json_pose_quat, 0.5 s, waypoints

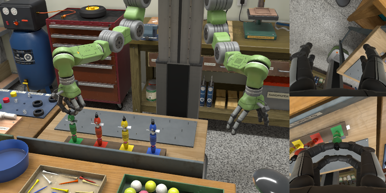R 600 -362 167, 0 0 -100, -28 -96 0, 6, tips 18 -13 130, 18 9 130, -18 6 130, -18 -6 130. L 538 365 162, 0 1 -100, 53 -85 -1, 126, tips 18 74 147, 18 -74 147, -18 -74 147, -18 74 147. Base. Camera 1589 222 871, -84 -22 -50, -24 97 -2
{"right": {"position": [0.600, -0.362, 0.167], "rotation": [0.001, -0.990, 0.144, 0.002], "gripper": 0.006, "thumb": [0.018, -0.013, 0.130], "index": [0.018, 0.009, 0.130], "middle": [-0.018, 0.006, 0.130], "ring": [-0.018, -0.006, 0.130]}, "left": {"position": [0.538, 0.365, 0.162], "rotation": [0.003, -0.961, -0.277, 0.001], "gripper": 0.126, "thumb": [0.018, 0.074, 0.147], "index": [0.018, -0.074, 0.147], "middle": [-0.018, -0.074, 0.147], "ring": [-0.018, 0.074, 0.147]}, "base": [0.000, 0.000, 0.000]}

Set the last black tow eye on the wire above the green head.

{"right": {"position": [0.612, -0.350, 0.167], "rotation": [-0.001, -0.780, 0.626, 0.002], "gripper": 0.000, "thumb": [0.018, -0.004, 0.126], "index": [0.018, -0.005, 0.122], "middle": [-0.018, -0.005, 0.122], "ring": [-0.018, 0.005, 0.123]}}
